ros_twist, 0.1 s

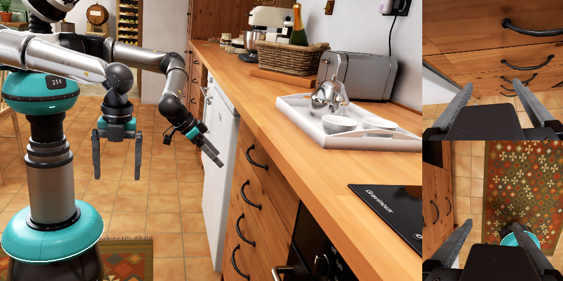R 522 -108 163, -1 0 -100, -70 -71 0, 80. L 550 265 107, 50 50 -71, 70 -71 -1, 80. Camera 1120 -576 543, -55 76 -35, 79 61 9

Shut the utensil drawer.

finished: true
